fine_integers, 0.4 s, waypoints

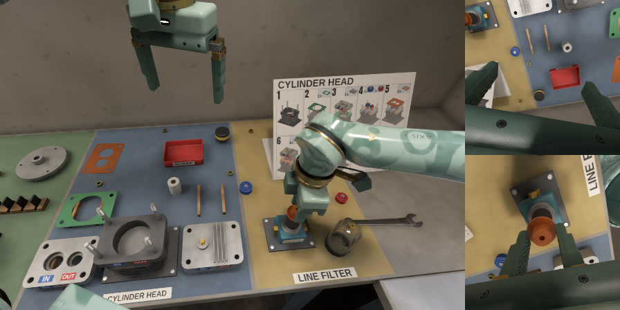R 420 -28 127, 0 0 -100, -96 -27 0, 34. L 423 213 382, 0 0 -100, 0 100 0, 110. Base. Head 19 47. Camera 125 26 584, 65 22 -73, 33 -95 0
42017,-2780,12680,25045,-18886,-1,3445,42253,21324,38156,50,-31374,-31,11000,0,0,0,3327,8187

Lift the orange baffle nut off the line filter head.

41983,-2740,12633,24822,-19157,92,0,42254,21331,38156,51,-31374,-33,11000,16,6,0,3310,8178
